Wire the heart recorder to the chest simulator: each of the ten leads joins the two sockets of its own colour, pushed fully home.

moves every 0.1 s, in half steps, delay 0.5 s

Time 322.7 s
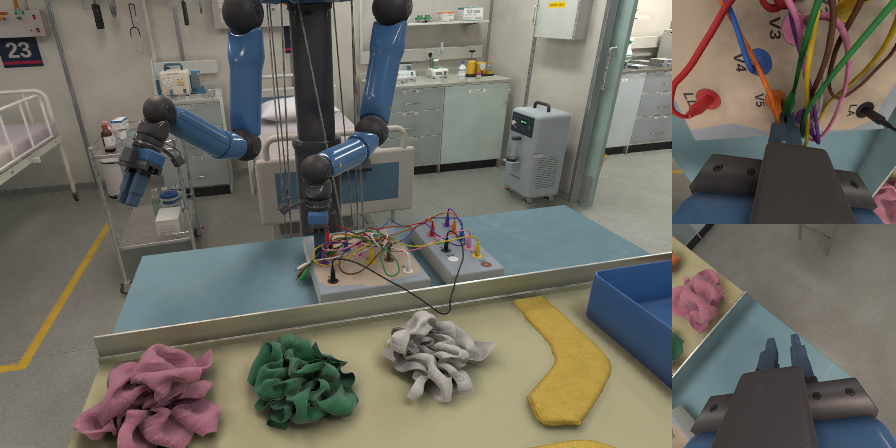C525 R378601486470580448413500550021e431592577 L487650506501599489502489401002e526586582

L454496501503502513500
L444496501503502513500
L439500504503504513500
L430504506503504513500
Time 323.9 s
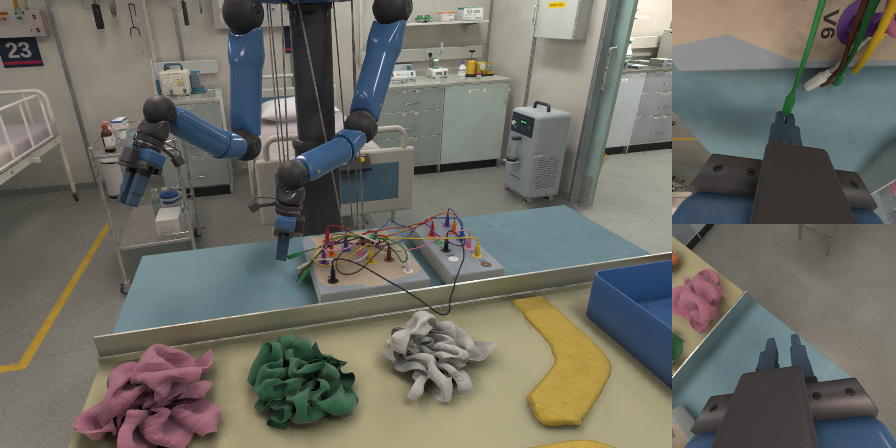C525 R378601486470580448413500550021e431592577 L459652508479598496500496400002e518581575

L486514501503502513518
hold
L497502500
hold
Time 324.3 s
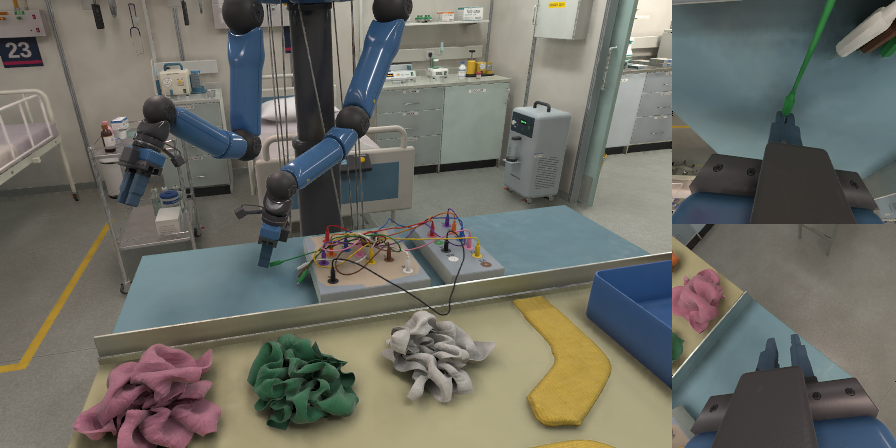C525 R378601486470580448413500550021e431592577 L447658509470595499499498400002e511577571

hold
hold
L501498502
L501488502
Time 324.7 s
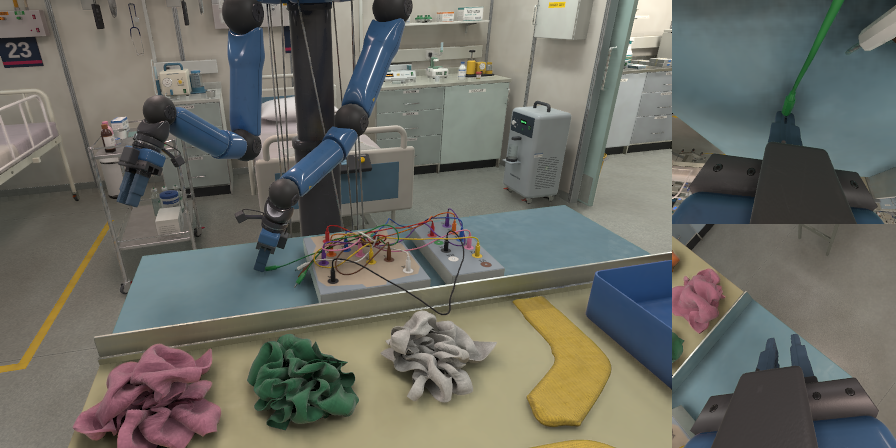C525 R378601486470580448413500550021e431592577 L445660510463593501498500400002e511575568

L503478500500500503520
L510468500500500510500
L518464500500500516500
L527468501500500518500
